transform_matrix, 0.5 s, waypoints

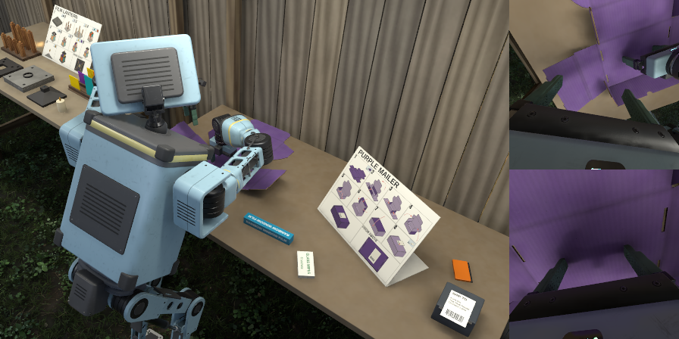R 539 52 15, 1 0 -100, -1 -100 0, 104. L 564 246 163, -5 -19 -98, -50 -84 19, 110. Base. Camera -785 -965 1324, 66 42 -62, 57 -82 4
right matrix: 1.000 -0.015 0.005 0.539 -0.015 -1.000 0.000 0.052 0.005 0.000 -1.000 0.015; gripper: 0.104
left matrix: 0.862 -0.505 -0.046 0.564 -0.504 -0.842 -0.192 0.246 0.058 0.188 -0.980 0.163; gripper: 0.110
base: 0.000 0.000 0.000

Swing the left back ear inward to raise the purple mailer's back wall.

right matrix: 1.000 -0.010 -0.003 0.538 -0.010 -1.000 0.001 0.051 -0.003 -0.001 -1.000 0.001
left matrix: 0.426 -0.904 -0.047 0.597 -0.904 -0.422 -0.071 0.219 0.044 0.072 -0.996 0.148
